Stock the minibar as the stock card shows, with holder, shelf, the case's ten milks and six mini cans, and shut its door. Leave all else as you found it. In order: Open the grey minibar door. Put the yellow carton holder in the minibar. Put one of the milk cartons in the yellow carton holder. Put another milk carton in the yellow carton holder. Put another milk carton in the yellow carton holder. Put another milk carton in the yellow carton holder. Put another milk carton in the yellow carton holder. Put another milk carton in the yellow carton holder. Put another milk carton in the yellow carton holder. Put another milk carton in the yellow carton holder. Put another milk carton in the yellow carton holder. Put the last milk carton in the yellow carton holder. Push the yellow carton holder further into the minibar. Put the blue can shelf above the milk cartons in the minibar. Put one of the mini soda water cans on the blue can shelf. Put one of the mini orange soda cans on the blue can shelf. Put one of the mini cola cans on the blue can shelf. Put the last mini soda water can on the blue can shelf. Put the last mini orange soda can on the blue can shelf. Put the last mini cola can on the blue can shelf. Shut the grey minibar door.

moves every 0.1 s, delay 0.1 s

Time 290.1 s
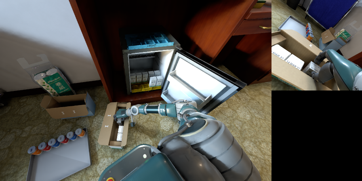C553 R464701327479598501402479506033t515524624i524572625m506574626r490540566l478539559e562615304 E468552

R497501500500500496500i500502500m500500499e494495509
R497503498499499491500t499493500i500502500m500501500e489495511
R498504498499499485500t499493500i500502500m500501500
R498505499499500482500
R497505500500500483500t500502500i500496500m500498500
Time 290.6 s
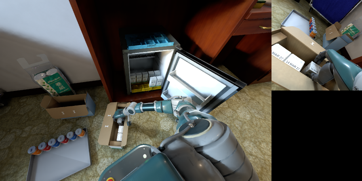C553 R463703327496600500400496506039t515519624i524575625m506572625r490540566l478539559e557613309 E468552

R498504500500500490500t500501500m500503501
Ri500495500
Ri500495500
Rt500509499m500498500
Rt501524494i499490497m500491497r500501498l501500498
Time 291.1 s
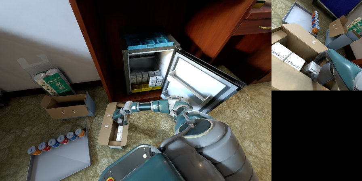C552 R463703328506600500400506507036t515519624i524570626m506570625r490540566l478539559e553614310 E468552

Rt503537487i498484495m499484494r500500497
Rt504540485i498482494m499483493l501501497
Rt503540485i498482494m499482493r500500497
Rr500500497l501500498
Rr500500497l500500498
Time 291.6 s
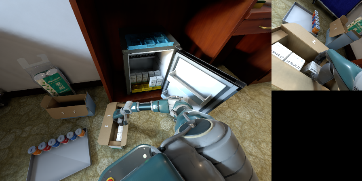C552 R463703328507600500400507506033t516521624i524569625m506568625r490540562l479540556e553614310 E468552

R499503499r500500497l500500498
hold
Rt503538486i498483495m499483493r500501497l500501498
R499500499500500500500t503537487m499484494l500501498
R500488499500500508500t503536487i498484495l500501498
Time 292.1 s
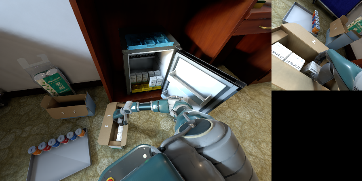C552 R463703328507600500400507506033t516521624i524569625m506568625r490540558l479540553e553614310 E468552

R500477499500500514500r499501499
R500480500501500510500t503535488m500484494l500501499
R499491500t502534489i498485496r500501499
R499497500
hold
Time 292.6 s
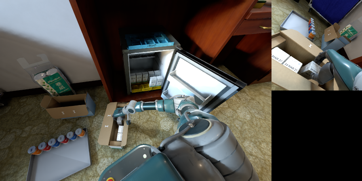C553 R463697327494600501400494506033t516521624i524569625m506569625r490542557l478542551e560612309 E468552

Rt502533489m499485494r499501499
Rt502532490
hold
Rr500501500
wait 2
R500470499500500501500
R501441499501500501500
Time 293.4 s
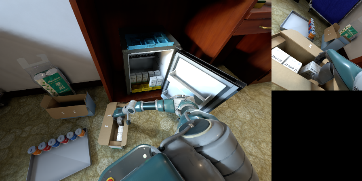C553 R463696327494600500400494506033t515521624i524569625m506569625r490543556l478542551e560612309 E468552

R501429500502500501500
R500431499502500501500
R501432500
R505438503501502501500
R519458514501514501500
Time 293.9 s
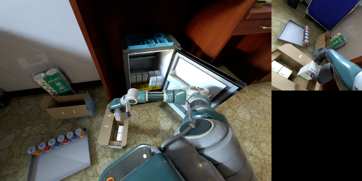C553 R463659328491600504401491507033t515521624i524569625m506569625r490543556l478542551e571600313 E468552

R534479525500527500500
R542491531499533499500
R543494532500535499500
R543495533501535500500
R544495534501535500500e519485490
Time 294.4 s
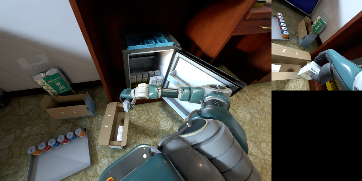C553 R483649342494600508418491556033t515521624i524569625m506569625r490543556l478542551e585591308 E468552

R548495538500535499500
R550495543500535499500
R545496545500534499500
R536497544500532500500
R525499543499523504500t503532490i498486496
